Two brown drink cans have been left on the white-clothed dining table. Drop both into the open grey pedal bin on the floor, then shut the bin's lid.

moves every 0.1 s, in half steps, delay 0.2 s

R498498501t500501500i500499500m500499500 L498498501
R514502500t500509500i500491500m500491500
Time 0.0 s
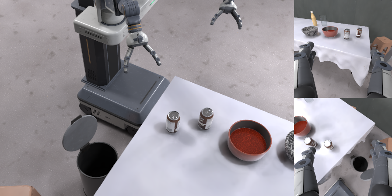C550 R502779540520575437405500469126t500425646i512574647m488574647e482746599 L614812650483524405402502518126t500575645i512426647m488426647e600794715

R539508498503496501500t500512500i500488500m500488500
R562524496504494502500t500511499i500489499m500489499
R575542494508492505500t500508499i500491499m500491499
R582558494508490505500t500506500i500496500m500496500
R585568495510486505500t500499501i500498500m500498500
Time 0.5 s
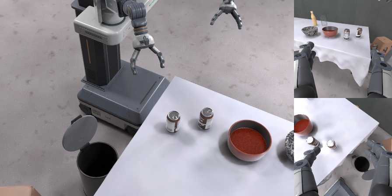C550 R512784539521577439406499466103t500439645i512559647m488559647e490748597 L614812650483524405402502518126t500575645i512426647m488426647e600794715

R585572495513484506500t500506502i500490501m500490501
R588574495514482507500t500501500i500498500m500498500
R589574494513482506500t500502499i500498500m500498500
R589574494513482506500i500504500m500504500
R587572494514482507500
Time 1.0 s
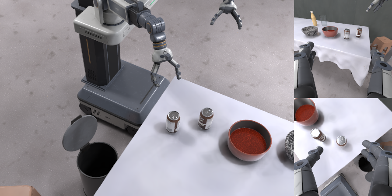C550 R534803538524584451411498454094t500443646i512553647m488553647e507759588 L614812650483524405402502518126t500575645i512426647m488426647e600794715

R587574494514482507500
R587574494513484506500
R586574492512484504500
R583568491510486505500
R578560492508488505500
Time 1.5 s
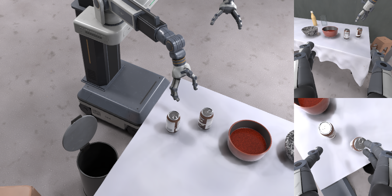C550 R557822536525590465419499441096t500443646i512556647m488556647e526770577 L614812650483524405402502518126t500575645i512426647m488426647e600794715

R569546493507492503500
R558532493506494501500
R537518495
R516506499
hold
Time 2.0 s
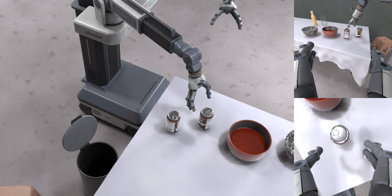C550 R573833534524593472423500436096t500443646i512556647m488556647e542779570 L614812650483524405402502518126t500575645i512426647m488426647e600794715

R498496501
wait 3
R497494502
hold
R496494501
hold
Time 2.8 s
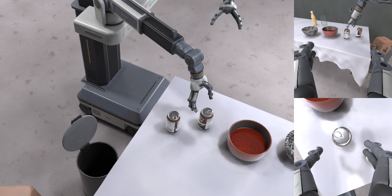C550 R573833535524593471423500436096t500443646i512556647m488556647e542779571 L614812650483524405402502518126t500575645i512426647m488426647e600794715

R498496501
hold
R501500502t500506500i500497500m500497500
R507518496t500507500
R517540489500498500500t500505500i500496500m500496500
R521560484i500496500m500496500
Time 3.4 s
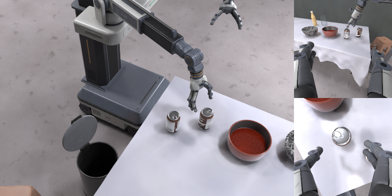C550 R573833534524593471423500436092t500446646i512555647m488555647e542780570 L614812650483524405402502518126t500575645i512426647m488426647e600794715

R522566483i500496500m500496500
R518562484498500501500t500501500i500496500m500496500
R513552484t500502500i500496500m500496500
R508542487t500503500i500496500m500496500
R506530491t500503500i500496500m500496500
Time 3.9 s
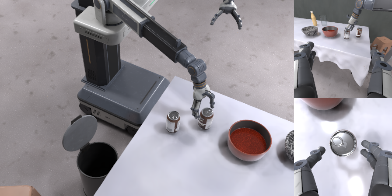C550 R579848530524593471424499435083t500449646i512549647m488549647e547792566 L614812650483524405402502518126t500575645i512426647m488426647e600794715

R502516496t500503500i500496500m500496500
Rt500503500i500496500m500496500
Rt500503500i500495500m500495500
Rt500503500i500495500m500495500
Rt500503500i500495500m500495500
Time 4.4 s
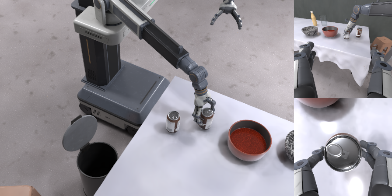C550 R580854528524593471424499435072t500454646i512543647m488543647e548796565 L614812650483524405402502518126t500575645i512426647m488426647e600794715

Rt500505500i500495500m500495500
Rt500505500i500495500m500495500
Rt500505500i500495500m500495500
R501496502t500501500i500499500m500499500
Rt500507499i500495499m500495499
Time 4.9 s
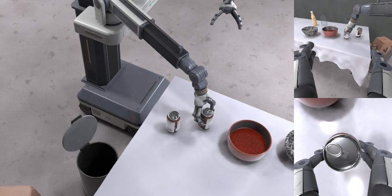C550 R580854528524593471424499435061t500459646i512537647m488537647e548796564 L614812650483524405402502518126t500575645i512426647m488426647e600794715

Rt500514498i500490498m500490498
Rt500518497i500487497m500486497
hold
R496486505t500518497i500486498m500486498
R490470511500502500500
R480454525500504500500
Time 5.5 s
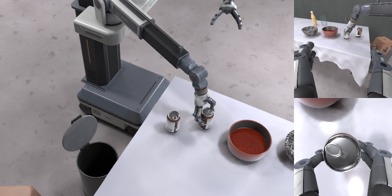C550 R580854529524593471424499435059t500460645i512536646m488536647e549796565 L614812650483524405402502518126t500575645i512426647m488426647e600794715

R464444540500506500500
R447442554502508499500
R429444560502512499500
R414452563500514500500
R404460558501516502500
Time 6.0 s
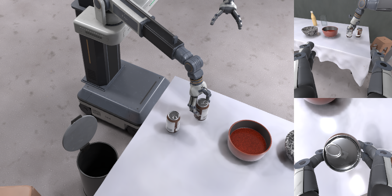C550 R568841540522593470419500441058t500461645i512536647m488536647e539786575 L614812650483524405402502518126t500575645i512426647m488426647e600794715

R397468551503516501500
R392476539503516501500
R387484531501518502500
R384492520501520502500
R382498513503520501500
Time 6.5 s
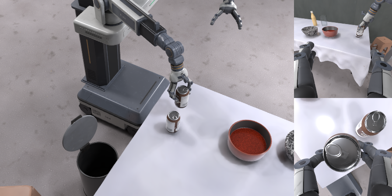C550 R544836550518593469413500452058t500461645i512536647m488536647e518781589 L614812650483524405402502518126t500575645i512426647m488426647e600794715

R382506505503520501500
R383512500501520502500
R385516496501522502500
R386520491501522502500
R387526488500522500500
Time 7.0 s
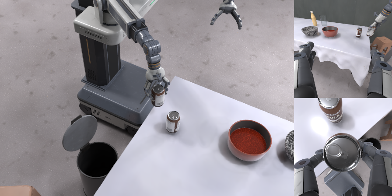C550 R512840550511594467405501470058t500461645i512536647m488536647e496783592 L614812650483524405402502518126t500575645i512426647m488426647e600794715

R389532484501522502500
R389534484503522501500
R393538482501522502500
R394542483501520502500
R395546482501520502500
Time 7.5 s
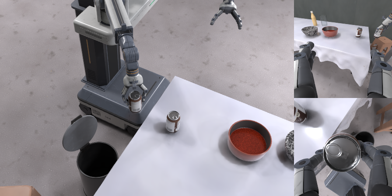C550 R485849545505594467401501488058t500461645i512536647m488536647e478789590 L614812650483524405402502518126t500575645i512426647m488426647e600794715

R397548481501520502500
R400552482501520502500
R402556485501520502500
R403562487500518500500
R407564489500516500500
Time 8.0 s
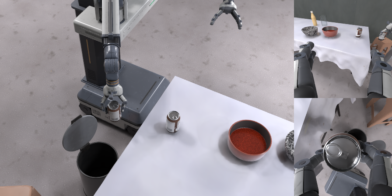C550 R462862541500595468400501503058t500461645i512536647m488536647e461800585 L614812650483524405402502518126t500575645i512426647m488426647e600794715

R411568491501516502500
R415570494501516502500
R423572495501514502500
R432568499500510500500
R448558501500508500500
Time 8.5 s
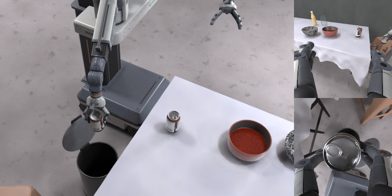C550 R440880538496595469401501516058t500461645i512536647m488536647e446815581 L614812650483524405402502518126t500575645i512426647m488426647e600794715

R461546502500506500500
R478530503
R488512503
hold
hold
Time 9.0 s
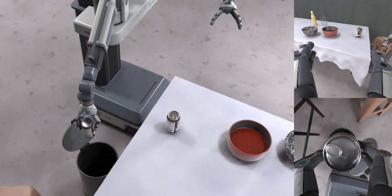C550 R431891538494595469402501520058t500461645i512536647m488536647e439824579 L614812650483524405402502518126t500575645i512426647m488426647e600794715

R501496502
hold
hold
R501496502
R503496501
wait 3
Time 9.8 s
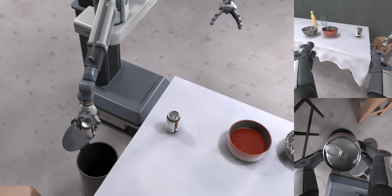C550 R432892538494595470402501520058t500461645i512536647m488536647e439824579 L614812650483524405402502518126t500575645i512426647m488426647e600794715

R499498503 L501500502
R499502503e503506501 L501504502e500506500
R499510503 L499512503
R501518502e502522499 L499522503e498524501
R500526500e502530499 L499528503e497530499
R501536502e502540499 L501538502e500542500
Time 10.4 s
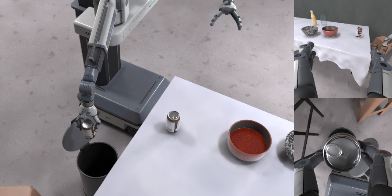C550 R432894538494595469402501520058t500461645i512536647m488536647e439827579 L614815650483524405402502518126t500575645i512426647m488426647e600796715

R498540501e502542499 L500542500e500544500
R499548503e502550499 L498552501e500552500
R498552501e502552499 L498554501e500554500
R501544502e502546499 L499546503e500548500
R500540500e502542499 L501542502e500544500
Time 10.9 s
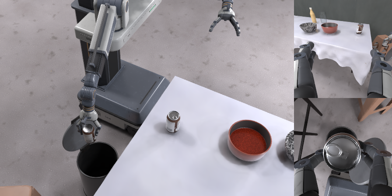C550 R432908538494595470402501520058t500461645i512536647m488536647e439839579 L614828650483524405402502518126t500575645i512426647m488426647e600808715

R501532502e503536501 L501536502e500538500
R498534501e500538500 L501538502e500540500
R498536501e501540502 L498540501e500544500
R498538501e502542499 L498540501e498542501
R501540502e503542501 L498540501e500544500
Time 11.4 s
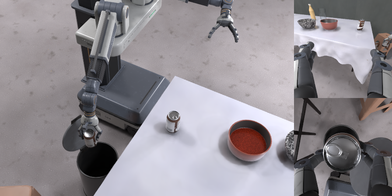C550 R432917538494595470402501520058t500461645i512536647m488536647e439849579 L614838650483524405402502518126t500575645i512426647m488426647e600819715

R501542502e503546501 L499544503e500546500
R501544502e502548499 L501548502e500550500
R498542501e502546499 L501546502e500548500
R498542501e502546499 L501544502e500548500
R498544501e502546499 L498546501e498548501
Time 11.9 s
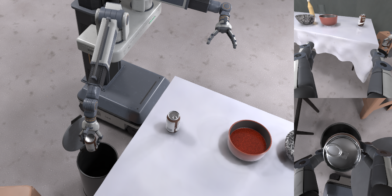C550 R432929538494595470402501520058t500461645i512536647m488536647e439861579 L614849650483524405402502518126t500575645i512426647m488426647e600831715

R501542502e502544499 L498544501e500546500
R501540502e503542501 L498542501e500544500
R501538502e503540501 L501540502e501544502
R498536501e502540499 L501540502e500542500
R498540501e502542499 L499542503e500544500
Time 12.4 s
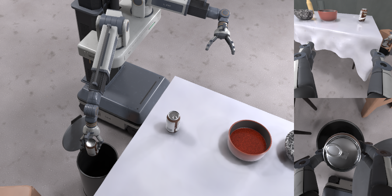C550 R432940538494595470402501520058t500461645i512536647m488536647e439872579 L614860650483524405402502518126t500575645i512426647m488426647e600842715

R498538501e502542499 L499540503e498544501
R501540502e503542501 L499542503e500544500
R501536502e502540499 L500540500e500542500
R500538500e502540499 L500540500e501544497
R500540500e502544499 L500544500e500546500
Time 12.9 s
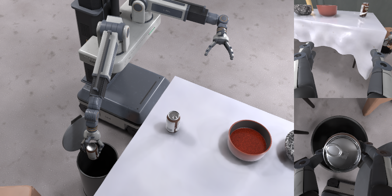C550 R432951538494595470402501520058t500461645i512536647m488536647e439883579 L614871650483524405402502518126t500575645i512426647m488426647e600853715

R500542500e502546499 L499546503e500548500
R499544503e503548501 L499546503e500548500
R498544501e500548500 L499544503e500548500
R498546501e502548499 L500548500e500550500
R500542500e502546499 L500546500e500548500
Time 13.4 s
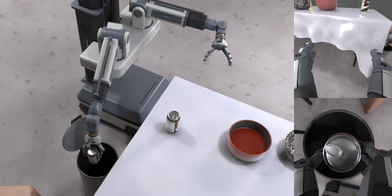C550 R432963538494595470402501520058t500461645i512536647m488536647e439895579 L614883650483524405402502518126t500575645i512426647m488426647e600865715

R501538502e503542501 L500540500e500544500
R501532502e503536501 L499532503e500538500
R501524502e503528501 L499526503e500530500
R500516500 L500520500
R498506501 L500510500
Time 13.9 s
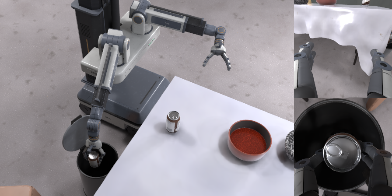C550 R432973538494595470402501520058t500461645i512536647m488536647e440905579 L614893650483524405402502518126t500575645i512426647m488426647e600875715

hold
hold
hold
R500490500t500515497i500489498m500489498
R500484500t500506500i500496500m500496500
Rt500499500i500501500m500501500
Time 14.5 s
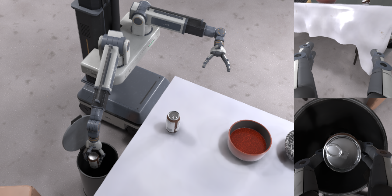C550 R432974538494595470402501520059t500461645i512536647m488536647e439906579 L614894650483524405402502518126t500575645i512426647m488426647e600876715

R501492502t500498500i500502500m500502500
Rt500497500i500503500m500503500
Rt500496500i500504500m500504500
Rt500496500i500507500m500507500
Rt500497500
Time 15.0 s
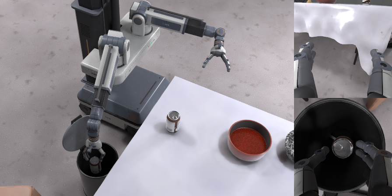C550 R432972538494595469402501520064t500458646i512539647m488539647e439905579 L614894650483524405402502518126t500575645i512426647m488426647e600876715

hold
hold
R502472499t500494500i500506500m500506500
R506446498500498500500t500489500i500511500m500511500
R513418498500494500500
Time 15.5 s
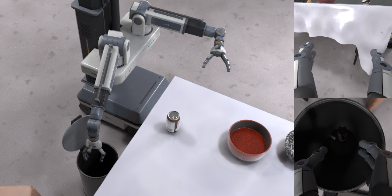C550 R432972538494595470402501520074t500454646i512545647m488545647e440904579 L614894650483524405402502518126t500575645i512426647m488426647e600876715

R522408497500492500500
R532396498498492501500
R539392498498490501500
R542390499500488500500
R545390499500488500500
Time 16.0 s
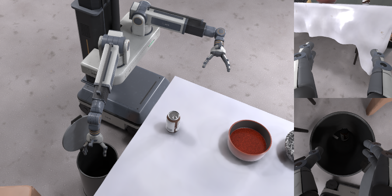C550 R437951538495595469401500515095t500444646i512555647m488556647e444885581 L614894650483524405402502518126t500575645i512426647m488426647e600876715

R548390500499488498500
R547390503499488498500
R546392501499486498500
R545392504498484501500
R547390503498484501500
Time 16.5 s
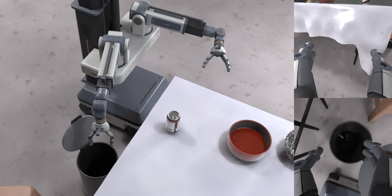C550 R448923538499595468400500505095t500443646i512555647m488556647e452864582 L614894650483524405402502518126t500575645i512426647m488426647e600876715

R545390504499484498500
R547392503499486498500
R548392504499484498500
R553394504500484500500
R553394501499484498500
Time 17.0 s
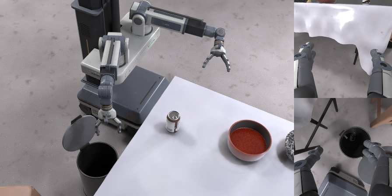C550 R460897539503594467400500492095t500443646i512555647m488556647e459843583 L614894650483524405402502518126t500575645i512426647m488426647e600876715

R559398499499484498500
R563400497497484499500
R567404497498484501500
R571406495500484500500
R576410491500486500500
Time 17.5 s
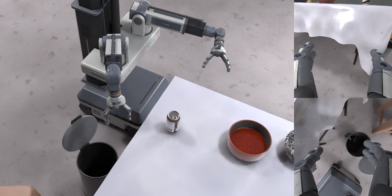C550 R477869539508594467403500477095t500443646i512555647m488556647e469823581 L614894650483524405402502518126t500575645i512426647m488426647e600876715

R581414488499486498500
R587420486499486498500
R588424485499486498500
R592428483497486499500
R594432484499488498500
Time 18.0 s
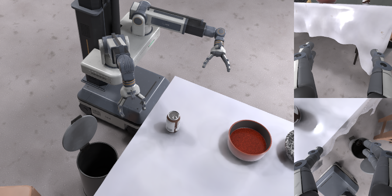C550 R495850537512594467406500466095t500443646i512555647m488556647e484805576 L614894650483524405402502518126t500575645i512426647m488426647e600876715

R598438482499488498500
R599444480499490498500
R595454481500490500500
R586466482500492500500
R571484485
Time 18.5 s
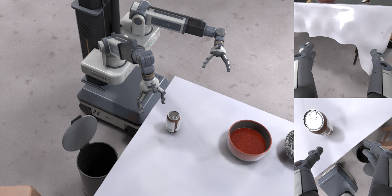C550 R519835532515594468410500457095t500443646i512555647m488556647e504791569 L614895650483524405402502518126t500575645i512426647m488426647e600876715

R557498489499496498500
R532502494
hold
R498496501
hold
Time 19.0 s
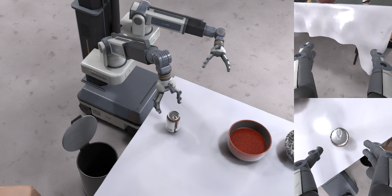C550 R534832529516594469411500453095t500443646i512555647m488556647e514790566 L614895650483524405402502518126t500575645i512426647m488426647e600876715

hold
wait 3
R496496501
hold
hold
hold
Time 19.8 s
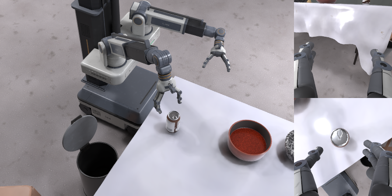C550 R533832529516593468411500453095t500443646i512555647m488556647e513789566 L614895650483524405402502518126t500575645i512426647m488426647e600876715

R509522499t500506500i500497500m500497500
R518546495500498500500i500496500m500496500
R524566489
R521568484499498498500i500496500m500496500
R515566483499498498500i500496500m500496500
R511558483t500501500i500496500m500496500
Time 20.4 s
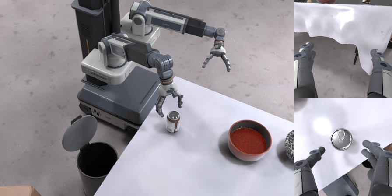C550 R537842528517594469412500453086t500449646i512552647m488552647e516799564 L614895650483524405402502518126t500575645i512426647m488426647e600876715

R507544486t500502500i500496500m500496500
R505532490t500503500i500496500m500496500
R502514496t500503500i500496500m500496500
R500504500t500503500i500496500m500496500
Rt500503500i500495500m500496500
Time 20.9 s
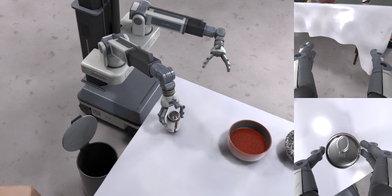C550 R539854524517593469412500452078t500451646i512546647m488546647e517809562 L614895650483524405402502518126t500575645i512426647m488426647e600876715

Rt500503500i500495500m500495500
Rt500503500i500495500m500495500
Rt500503500i500495500m500495500
Rt500504500i500495500m500495500
Rt500505500i500499500m500495500
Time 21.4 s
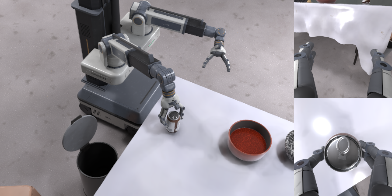C550 R539854524518593468412500452066t500456646i512539647m488539647e517809562 L614895650483524405402502518126t500575645i512426647m488426647e600876715

Rt500505500i500501500m500500499
Rt500501500i500499500m500499500
Rt500506499i500493499m500494499
Rt500513498i500488498m500488498
Rt500517497i500486498m500485498
R495486503i500487498
R487470506500502500500t500518497i500486498m500485498
R469454511
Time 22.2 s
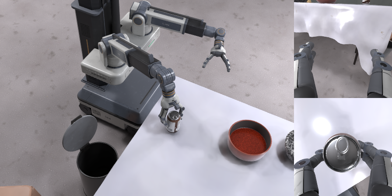C550 R539854524518593469412500452059t500460645i512536647m488536646e517809562 L614895650483524405402502518126t500575645i512426647m488426647e600876715

R449444517500504500500
R425442525500506500500
R407446530500508500500
R394458531500510500500
R389472532501510502500
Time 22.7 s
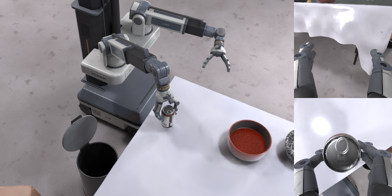C550 R528844527516593468411500455058t500460645i512536647m488536647e506799566 L614895650483524405402502518126t500575645i512426647m488426647e600876715

R387490531501510502500
R385506529501510502500
R389524527500512500500
R394544524501514502500
R403562520503514501500
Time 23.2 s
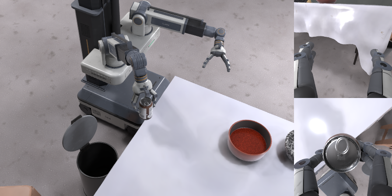C550 R500841534513594467407500463058t500460645i512536647m488536647e484800574 L614895650483524405402502518126t500575645i512426647m488426647e600876715

R414576515503514501500
R424586511500514500500
R432594509501514502500
R439596506501514502500
R444600503501514502500
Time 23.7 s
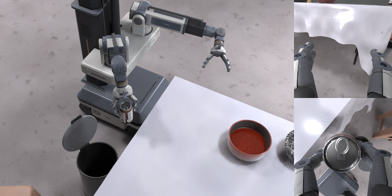C550 R478860538510594467403501474058t500460645i512536647m488536647e468818580 L614895650483524405402502518126t500575645i512426647m488426647e600876715

R449602502500514500500
R451604501501514502500
R453604502501514502500
R455606501501514502500
R457606500502514499500
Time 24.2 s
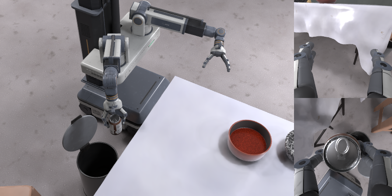C550 R465887538505594467401500486058t500460645i512536647m488536647e460840581 L614894650483524405402502518126t500575645i512426647m488426647e600876715

R458606498502514499500
R458604501500514500500
R458606501501514502500
R460606500501514502500
R461606499501512502500
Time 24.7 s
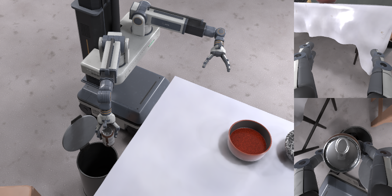C550 R454915537501595468400501498058t500460645i512536647m488536647e453862582 L614894650483524405402502518126t500575645i512426647m488426647e600876715

R461606499500512500500
R462608501500512500500
R465608501500510500500
R469608501501510502500
R474602500500508500500
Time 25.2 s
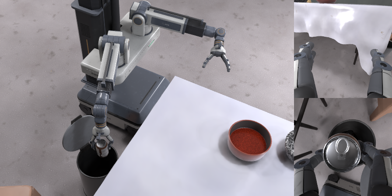C550 R444946536497595469400500509058t500460645i512536647m488536647e448884580 L614894650483524405402502518126t500575645i512426647m488426647e600876715

R481594500500508500500
R487578502
R496560501501504502500
R498538501
R501514502
